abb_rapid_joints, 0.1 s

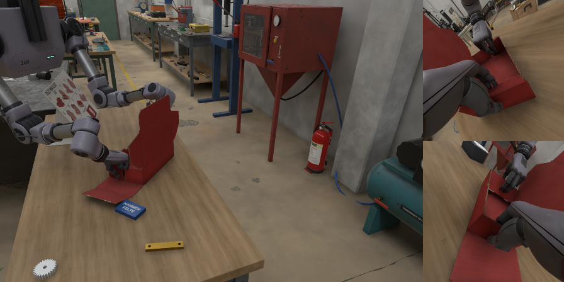R joints 22 -5 85 36 -93 -70, 530 -118 808, 4 9 -100, 22 97 9, 0, tips 13 38 124, 21 49 125, 5 52 125, -12 43 56, -28 40 50. L joints 27 -4 83 37 -98 -68, 543 117 834, 0 -8 -100, -19 98 -8, 39, tips 14 -22 124, 23 -74 126, 5 -77 125, -11 -40 63, -27 -38 57. Torso joints 456. Base. Camera 1231 -862 1447, -35 82 -45, 92 39 1
T_ROB_R: MoveAbsJ [22.0,-4.5,84.8,36.4,-93.1,-69.7], vmax, fine, tool0;
T_ROB_R: g_MoveTo 0.0;
T_ROB_R: Set_thumb [13.4,38.4,123.5];
T_ROB_R: Set_index [20.6,49.3,124.9];
T_ROB_R: Set_middle [5.0,51.9,124.5];
T_ROB_R: Set_ring [-11.8,42.7,55.7];
T_ROB_R: Set_little [-27.7,40.0,50.2];
T_ROB_L: MoveAbsJ [26.6,-4.4,82.6,37.0,-97.6,-68.4], vmax, fine, tool0;
T_ROB_L: g_MoveTo 38.8;
T_ROB_L: Set_thumb [14.3,-21.8,124.2];
T_ROB_L: Set_index [22.9,-73.7,125.6];
T_ROB_L: Set_middle [5.0,-77.4,124.8];
T_ROB_L: Set_ring [-11.4,-40.4,63.1];
T_ROB_L: Set_little [-27.1,-37.8,57.0];
Set_torso [455.9];
Set_base [0.0,0.0,0.0];

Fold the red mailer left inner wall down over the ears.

T_ROB_R: MoveAbsJ [21.7,-4.5,83.8,36.3,-92.6,-70.0], vmax, fine, tool0;
T_ROB_R: g_MoveTo 0.4;
T_ROB_R: Set_thumb [17.9,65.3,111.6];
T_ROB_R: Set_index [19.5,35.4,118.4];
T_ROB_R: Set_middle [5.0,39.7,118.2];
T_ROB_R: Set_ring [-11.6,42.7,55.6];
T_ROB_R: Set_little [-27.3,39.4,50.9];
T_ROB_L: MoveAbsJ [26.4,-4.6,82.9,35.9,-97.8,-68.7], vmax, fine, tool0;
T_ROB_L: g_MoveTo 21.5;
T_ROB_L: Set_thumb [14.4,-26.7,123.1];
T_ROB_L: Set_index [22.9,-68.3,124.5];
T_ROB_L: Set_middle [5.0,-74.1,124.8];
T_ROB_L: Set_ring [-11.4,-40.4,63.0];
T_ROB_L: Set_little [-27.1,-37.8,57.6];
